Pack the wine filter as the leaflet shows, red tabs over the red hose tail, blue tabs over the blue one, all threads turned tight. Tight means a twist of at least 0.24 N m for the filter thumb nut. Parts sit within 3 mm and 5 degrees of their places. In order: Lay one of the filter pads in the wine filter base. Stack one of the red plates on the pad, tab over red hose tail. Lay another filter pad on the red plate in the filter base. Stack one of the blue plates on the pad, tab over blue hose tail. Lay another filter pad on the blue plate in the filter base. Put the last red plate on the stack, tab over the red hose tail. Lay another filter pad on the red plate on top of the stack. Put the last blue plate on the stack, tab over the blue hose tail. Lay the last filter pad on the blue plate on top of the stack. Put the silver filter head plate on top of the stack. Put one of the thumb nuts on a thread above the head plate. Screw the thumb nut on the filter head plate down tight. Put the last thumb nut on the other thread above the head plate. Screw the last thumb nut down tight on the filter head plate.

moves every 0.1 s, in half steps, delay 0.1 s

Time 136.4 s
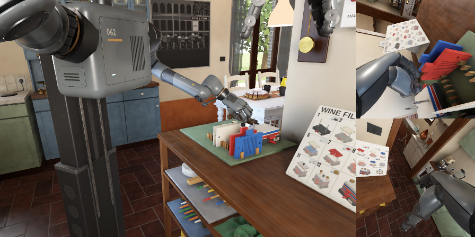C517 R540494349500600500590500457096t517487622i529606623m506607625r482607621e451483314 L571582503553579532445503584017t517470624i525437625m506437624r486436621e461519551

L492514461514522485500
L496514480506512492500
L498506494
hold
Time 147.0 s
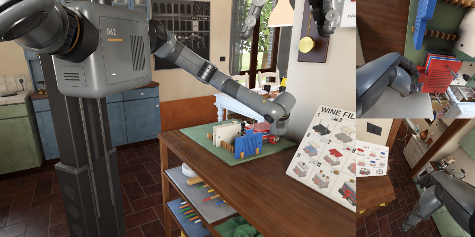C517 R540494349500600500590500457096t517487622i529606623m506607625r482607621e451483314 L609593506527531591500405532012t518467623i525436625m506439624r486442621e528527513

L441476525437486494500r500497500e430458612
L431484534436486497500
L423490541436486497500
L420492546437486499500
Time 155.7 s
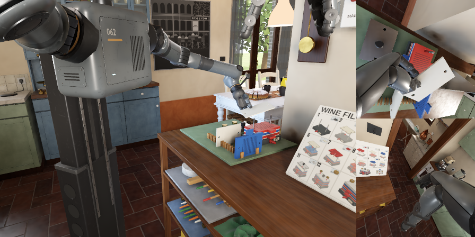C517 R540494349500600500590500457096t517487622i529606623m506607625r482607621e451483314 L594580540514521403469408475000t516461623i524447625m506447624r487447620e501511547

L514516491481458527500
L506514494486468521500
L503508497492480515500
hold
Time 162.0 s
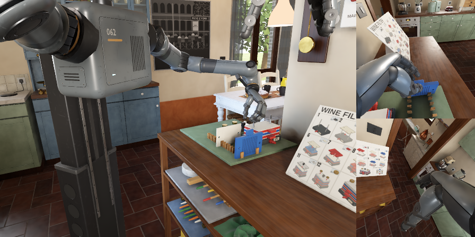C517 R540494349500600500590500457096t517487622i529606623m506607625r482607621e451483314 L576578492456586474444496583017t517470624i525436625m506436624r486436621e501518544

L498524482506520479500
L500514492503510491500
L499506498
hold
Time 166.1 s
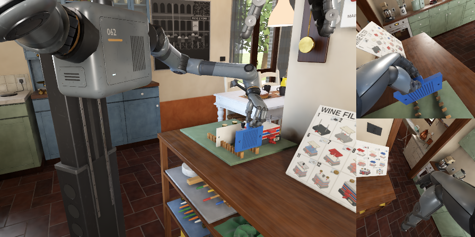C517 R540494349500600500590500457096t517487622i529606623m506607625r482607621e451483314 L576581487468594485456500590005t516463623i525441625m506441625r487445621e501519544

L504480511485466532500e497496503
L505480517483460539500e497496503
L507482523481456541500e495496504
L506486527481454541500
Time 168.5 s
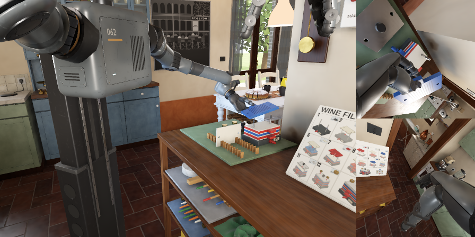C517 R541494349500600500590500457096t517487622i529606623m506607625r482607621e451483314 L596578542550492414473404493005t516463623i525441625m506441625r487445621e490516550

L504520513482466529500e494490506
L499516504488478521500e497486505
L501508502495488512500
hold
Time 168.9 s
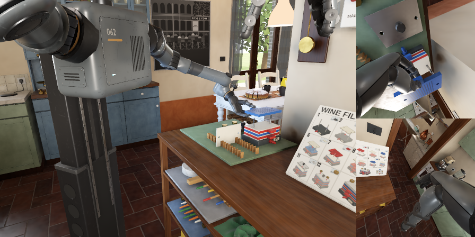C517 R540494349500600500590500457096t517487622i529606623m506607625r482607621e451483314 L598582546571496430496400502005t516463623i525441625m506441625r487445621e488515551

hold
hold
hold
L499498498497500499500
L498502501499500498500
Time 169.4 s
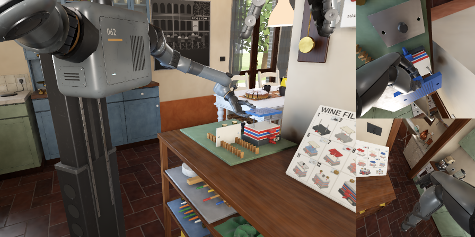C517 R540494349500600500590500457096t517487622i529606623m506607625r482607621e451483314 L598583547573497431498400502005t516463623i525441625m506441625r487445621e488514551

L497512503504500499500
L497518503506498498500t506466483r501507497
L498518501504498499500
L500516500
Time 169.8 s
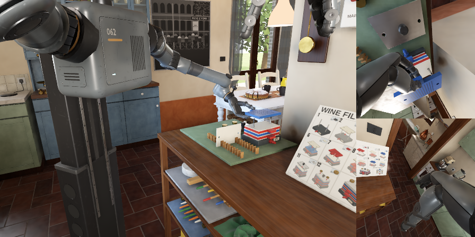C517 R540494349500600500590500457096t517487622i529606623m506607625r482607621e451483314 L598585547573498432497400500005t516463623i525441625m506441625r487445621e488515550

L500514500
L499512498
L500506500
hold
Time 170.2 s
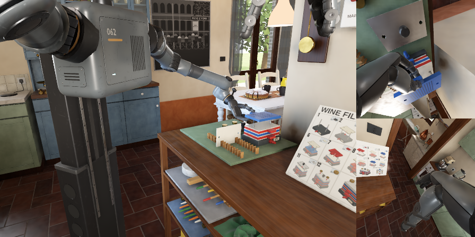C517 R541494349500600500590500457096t517487622i529606623m506607625r482607621e451483314 L598589547573498432497400499005t517463624i525441625m506441624r487445621e489517549

hold
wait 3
L500496500
hold
hold
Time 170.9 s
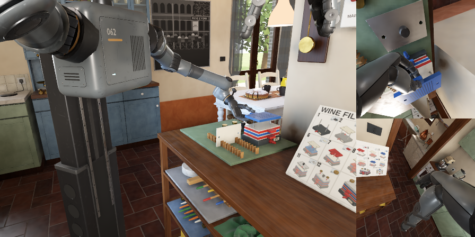C517 R541494349500600500590500457096t517487622i529606623m506607625r482607621e451483314 L598589547573498432497400499005t517463624i525441625m506441624r487445621e489517549

hold
L498516501503500501500
L497528499505500503500
L499524498508500506500
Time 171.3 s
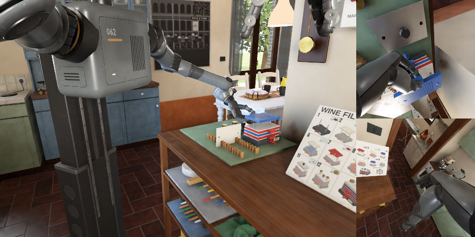C517 R540494349500600500590500457096t517487622i529606623m506607625r482607621e451483314 L598591547573500432498400497005t517463624i525441625m506441624r487446621e490518549

L502512499511500509500
L500504500512500511500
L499500498511500509500
L500498500508500506500
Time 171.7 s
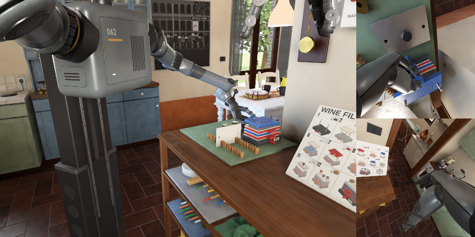C517 R541494349500600500590500457096t517487622i529606623m506607625r482607621e451483314 L598594547573510432504401489005t517463624i525441625m506441624r487446621e491516549

L498500501
hold
hold
hold
L497498503
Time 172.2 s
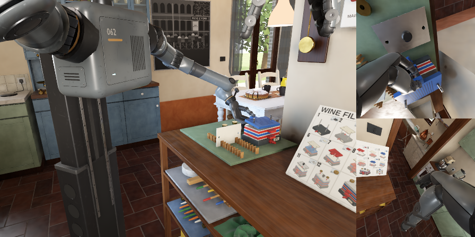C517 R541494349500600500590500457096t517487622i529606623m506607625r482607621e451483314 L598594547572513432506401487005t517463624i525441625m506441624r487446621e492514550

Lt502482493i499511496m500506497r500503499
L497496503t500499500i500501500m500501500r500501500
L495494504t500501500i500499500m500499500r500499500
L494494508t500501500i500498500m500498500r500498500
L489494512t500499499i500500499m500500499r500499500
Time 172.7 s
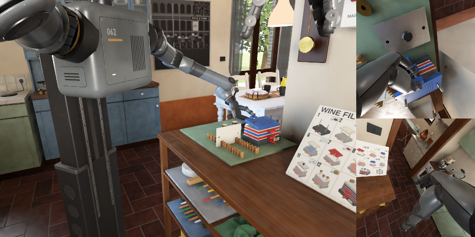C517 R541494349500600500590500457096t517487622i529606623m506607625r482607621e451483314 L598593547572513432506401487010t517466624i525439625m506440625r487445621e491513550

L486496515t500500499i500500499m500500499r500498500
L484496517t500506500i500496500m500496500r499493500
L483494520t500506500m500496499r499492500
L486492515503504495500t500502500i500500501m500498499r500495500
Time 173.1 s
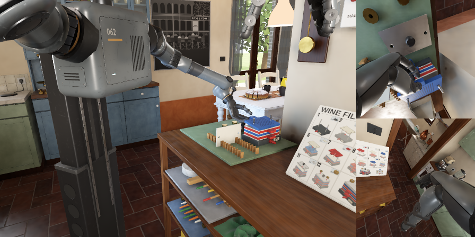C517 R540494349500600500590500457096t517487622i529606623m506607625r482607621e451483314 L595593551573513432506401487015t517468623i525437624m506436625r486441621e490513551

L490494509509512489500i500503500m500501500
L495492504516522478500m500503501
L497492503524532470500r500501500
L493492504529538464500
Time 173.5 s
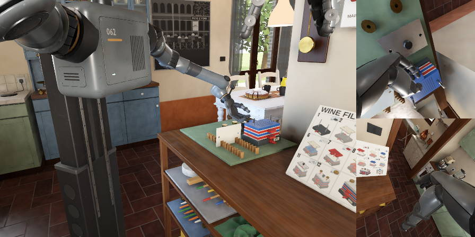C517 R540494349500600500590500457096t517487622i529606623m506607625r482607621e451483314 L592591553565511425492403478014t517468623i525438625m506436625r486437621e487514551

L492490502528540462500
L490488501530542461500
L489488497530542461500e506518492
L487488493528542462500
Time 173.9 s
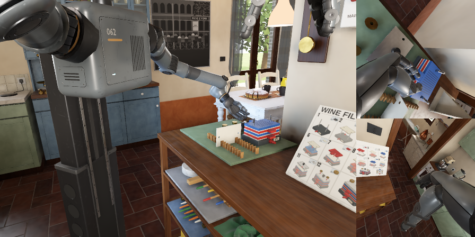C517 R540494349500600500590500457096t517487622i529606623m506607625r482607621e451483314 L590589553543514411457416466013t517468623i525438625m506438625r486438621e486520549

L487490492528542462500
L484490490530544461500
L484490488530544461500
L483490484527544460500
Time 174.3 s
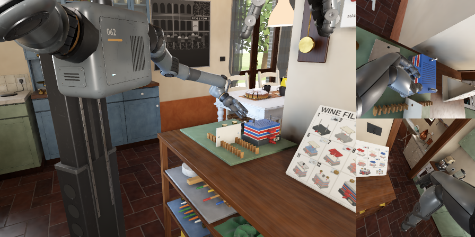C517 R540494349500600500590500457096t517487622i529606623m506607625r482607621e451483314 L586587551519525405426441469013t517468623i525438625m506438625r486438621e488524547

L480492481525542461500
L481490479527542460500
L480492477527542460500
L477494474527544460500
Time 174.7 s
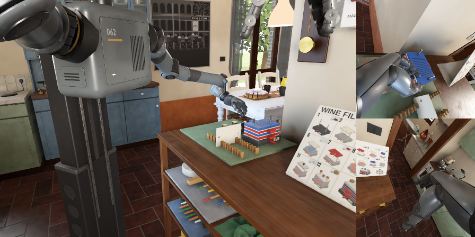C517 R540494349500600500590500457096t517487622i529606623m506607625r482607621e451483314 L581586547499542409405471487013t517468623i525438625m506438625r486438621e488526545

L477494472525544461500
L476494470525542461500e487500504
L475496468525540459500
L475498466525540459500
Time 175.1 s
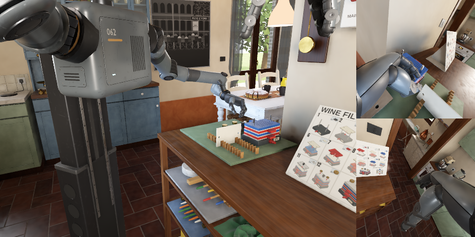C517 R541494349500600500590500457096t517487622i529606623m506607625r482607621e451483314 L576585541488561422401500516013t517468623i525438625m506438625r486438621e486527545

L474500464527540458500
L473500460527540458500
L472502458524540457500
L472506458526538456500
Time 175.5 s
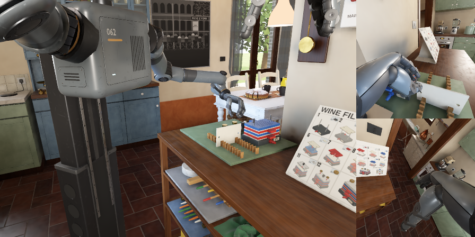C517 R540494349500600500590500457096t517487622i529606623m506607625r482607621e451483314 L570586534489579440415524547013t517468623i525438625m506438625r486438621e479529546

L475508460526538456500
L475510462526536456500e466504498
L478512463526534456500
L482512470524530463500
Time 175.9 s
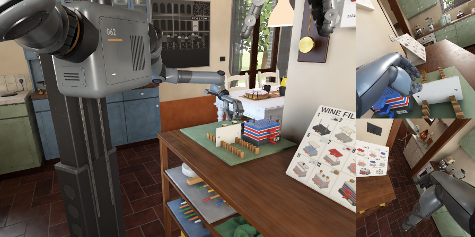C517 R540494349500600500590500457096t517487622i529606623m506607625r482607621e451483314 L565588526504591458442536573013t517468623i525438625m506438625r486438621e471531545

L490510482519522473500
L496506493510514484500
L499504498504506492500
hold
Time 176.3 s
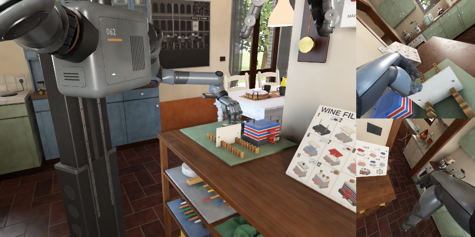C517 R540494349500600500590500457096t517487622i529606623m506607625r482607621e451483314 L564590523515593468460536584013t517468623i525438625m506438625r486438621e467532544

L500500500
hold
L498500501
L498506501
L498510501
L498510501
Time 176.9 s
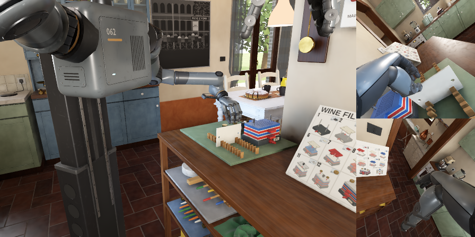C517 R540494349500600500590500457096t517487622i529606623m506607625r482607621e451483314 L564591523516593468460536585013t517468623i525438625m506438625r486438621e466532544

L498510501
L498510501
L500508500500502500500
L500508500
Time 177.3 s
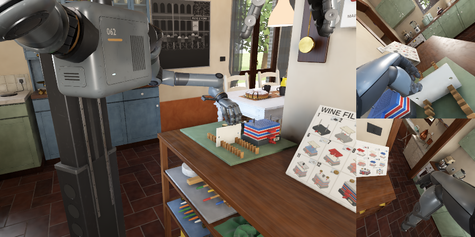C517 R540494349500600500590500457096t517487622i529606623m506607625r482607621e451483314 L563593523516593468460536584013t517468623i525438625m506438625r486438621e467533543

L500510500
L500510500
L500510500
L500510500
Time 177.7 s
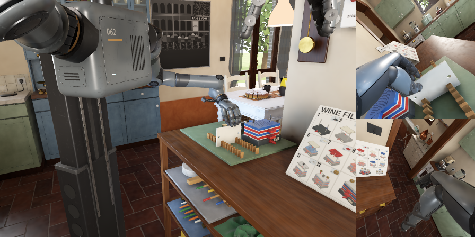C517 R540494349500600500590500457096t517487622i529606623m506607625r482607621e451483314 L563595523515593468461536585013t517468623i525438625m506438625r486438621e468534543

L500510500
L500508500
L500506500
L500504500
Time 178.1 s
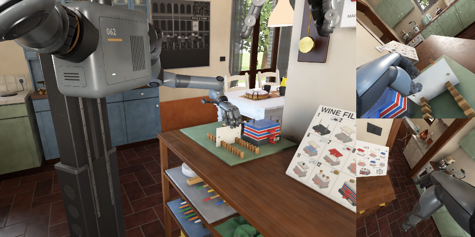C517 R540494349500600500590500457096t517487622i529606623m506607625r482607621e451483314 L563597523515593468461536585013t517468623i525438625m506438625r486438621e468535542

hold
hold
hold
Lt500496500i500505500m500506499r501506500
hold
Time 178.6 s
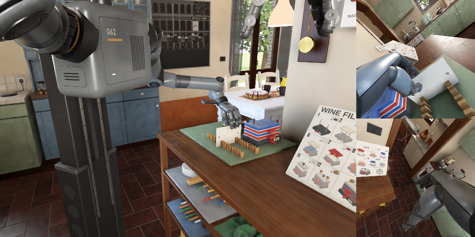C517 R540494349500600500590500457096t517487622i529606623m506607625r482607621e451483314 L563598523515593468461536585013t517468623i525439625m506438625r486438621e468535542

Li500505500m500506500r501506500
Lt500496500i499505500m500505500r501506499
Lt500496500i500505500m500504500
Lt500498500i500505500m500505500r500501499
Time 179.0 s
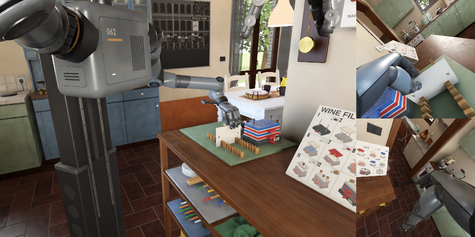C517 R540494349500600500590500457096t517487622i529606623m506607625r482607621e451483314 L563598523515593468461536585003t517464624i524445625m506445625r487445621e468535542

Lt501488496i499507497m500503498r500503499
Lt503475489i499513493m500506496r500504498
Lt505465481i499519489m500509494r500506498
Lt505467482
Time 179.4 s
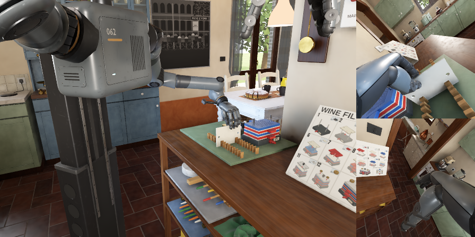C517 R540494349500600500590500457096t517487622i529606623m506607625r482607621e451483314 L563598523515593468461536585000t516462623i524446624m506446624r487445621e468535542

L498498501t506467483i498520491m500511495
Li498520490r501507497
L499500498t506468483
Lm500511494
L500494500
L500482500501498502500
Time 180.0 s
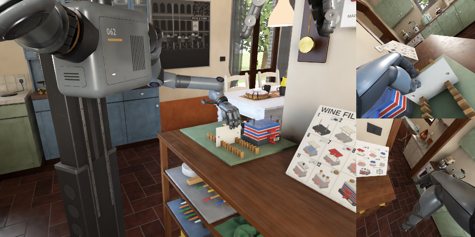C517 R540494349500600500590500457096t517487622i529606623m506607625r482607621e451483314 L563598523515593468461536585000t516461623i524447624m506446624r487445621e468535542

L499468498508498506500
L501458497520500511500e492458530
L501456496524500511500e498450534
L500462494522500510500
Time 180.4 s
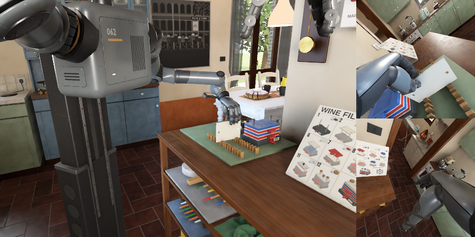C517 R540494349500600500590500457096t517487622i529606623m506607625r482607621e451483314 L563591523510597477459525588000t516461623i524447624m506447624r487446621e467530545

L501476496514500506500
hold
Lr500503499
hold
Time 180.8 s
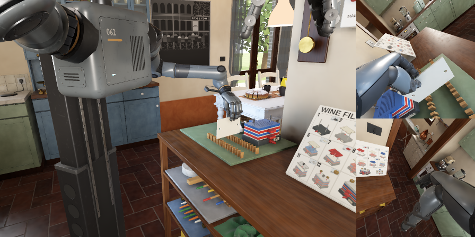C517 R540494349500600500590500457096t517487622i529606623m506607625r482607621e451483314 L563587522507599486459516590000t517461623i524447624m506447624r487448620e467524549

hold
hold
L501494502497490509500
L503488503491480519500
L506484505486470528500
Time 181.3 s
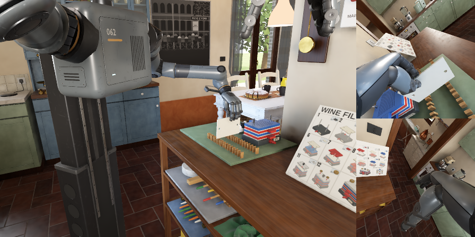C517 R540494349500600500590500457096t517487622i529606623m506607625r482607621e451483314 L563586523505599485456516588000t517461623i524447624m506447624r487448620e468524549

L509482508482462535500
L511482509479458540500
L513486508480458542500
L514490510480458542500
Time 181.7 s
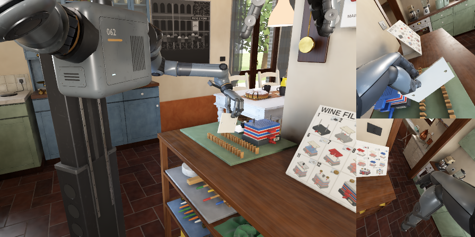C517 R540494349500600500590500457096t517487622i529606623m506607625r482607621e451483314 L565583524486595471431512571000t517461623i524447624m506447624r487448620e471522550

L516492512480456542500
L519496513480456544500e526486504
L519498515480458544500
L522498516481458541500
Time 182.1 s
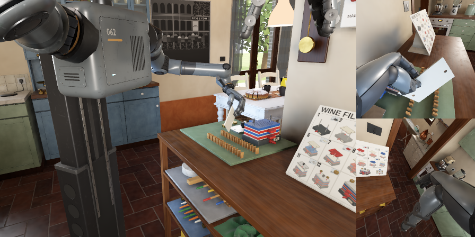C517 R540494349500600500590500457096t517487622i529606623m506607625r482607621e451483314 L567581525470581450411494545000t517461623i524447624m506447624r487448620e476520551

L522500516482456543500
L524500516482456543500
L524502516481456541500
L526502517483456541500
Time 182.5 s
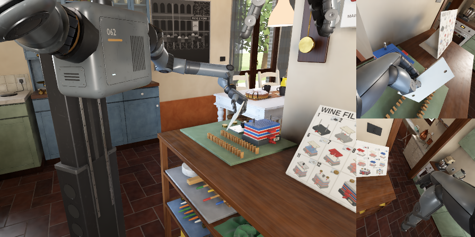C517 R540494349500600500590500457096t517487622i529606623m506607625r482607621e451483314 L572580528466561429407468517000t517461623i524447624m506447624r487448620e482518550

L529504518484456543500
L529504518484454543500
L529504518483454541500
L530504516483454539500e525492499
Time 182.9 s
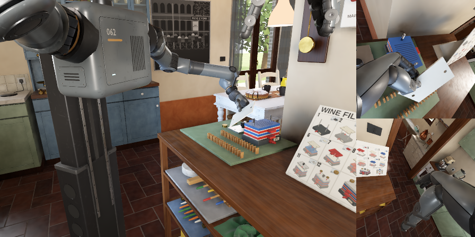C517 R540494349500600500590500457096t517487622i529606623m506607625r482607621e451483314 L579580531477541412420441494000t517461623i524447624m506447624r487448620e487518550

L530504516483454539500e525490499
L533504517483452541500
L533504517483452539500
L532504515482452537500
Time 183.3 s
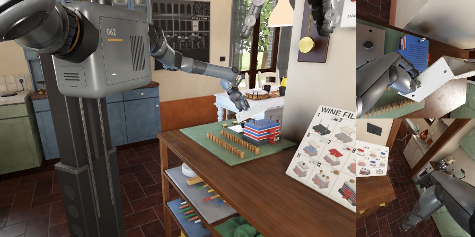C517 R540494349500600500590500457096t517487622i529606623m506607625r482607621e451483314 L586580534499525403446418479000t517461623i524447624m506447624r487448620e492516549

L531504513482452537500
L531508513482452537500
L528510510482454535500
L519510507486464528500
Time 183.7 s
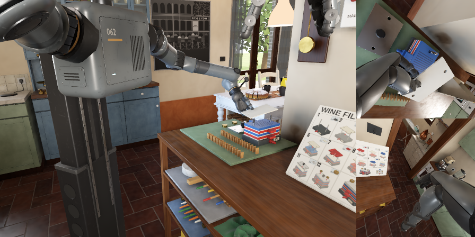C517 R540494349500600500590500457096t517487622i529606623m506607625r482607621e451483314 L594581537528516405480405478000t517461623i524447624m506447624r487448620e496515548

L509510503489476520500
L504506501495486510500
hold
hold
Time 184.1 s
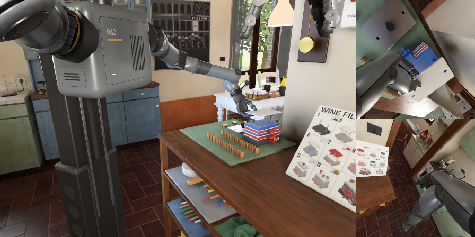C517 R540494349500600500590500457096t517487622i529606623m506607625r482607621e451483314 L598583538545513411499401484000t517461623i524447624m506447624r487448620e497515547

hold
L498510501503500501500
L498522501
L500524500503498501500
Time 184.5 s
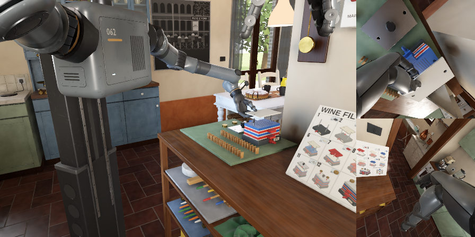C517 R540494349500600500590500457096t517487622i529606623m506607625r482607621e451483314 L598585539545515412499401483000t517461623i524447624m506447624r487448620e497515547

L500520500
L500516500
L498514501
hold
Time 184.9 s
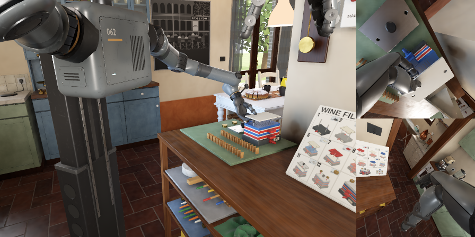C517 R540494349500600500590500457096t517487622i529606623m506607625r482607621e451483314 L598589539546516412500402482000t517461623i524447624m506448624r487448620e498518546

L500504500
hold
hold
L500496500505500503500
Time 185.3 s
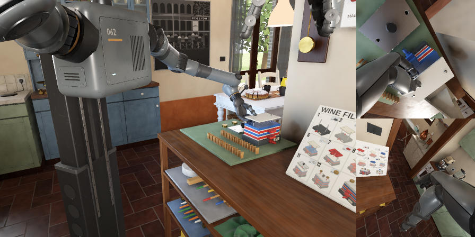C517 R541494349500600500590500457096t517487622i529606623m506607625r482607621e451483314 L598590539546516412500402482000t517461623i524447624m506447624r487448620e498518545

L499494498510500505500
L501492497518500509500
L499494498523500512500e503456516
L501492497524500511500
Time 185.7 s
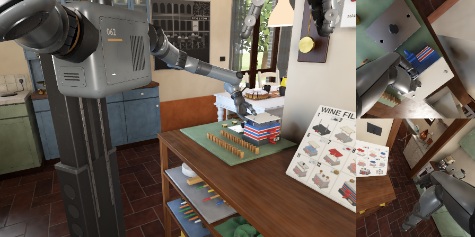C517 R540494349500600500590500457096t517487622i529606623m506607625r482607621e451483314 L598589539545526414505404473000t517461623i524447624m506447624r487448620e497515547

L499494498522500510500
L501500497515500508500
L500508500508500506500
L500508500
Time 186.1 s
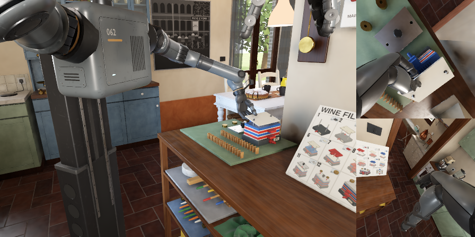C517 R540494349500600500590500457096t517487622i529606623m506607625r482607621e451483314 L598589538542541419511409460000t517461623i524447624m506447624r487448620e499507549

hold
hold
L500500500502500499500
hold
